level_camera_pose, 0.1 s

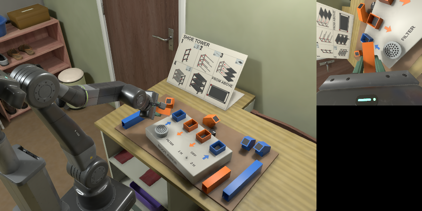R -33 786 948, 39 75 53, -22 64 -74, 30. Base. Camera 956, -3 62 78, 100 5 0
R492696487539575553478564426030 B500500500

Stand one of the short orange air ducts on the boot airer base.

R498695482546570555451572450001
